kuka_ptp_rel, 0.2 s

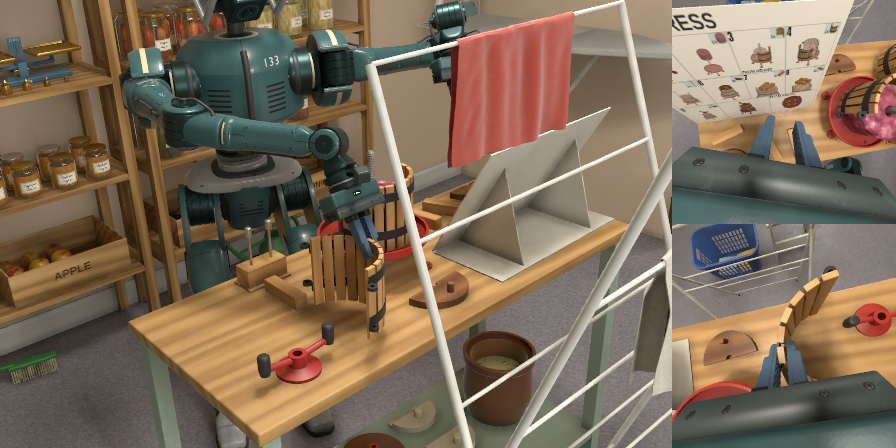R joints 89 -9 -93 48 -105 63 37, 626 125 144, 45 21 -87, 42 -91 0, 10. L joints 102 105 -72 126 -86 94 26, 328 448 284, 42 4 -91, 7 -100 -1, 26. Torso joints 319. Base. Camera 1794 -238 768, -88 23 -42, 27 96 -5

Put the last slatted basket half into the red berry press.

R: PTP_REL {A1 3.26, A2 2.52, A3 1.90, A4 5.41, A5 1.81, A6 2.57, A7 -1.69}
R: GRIP(0.0)
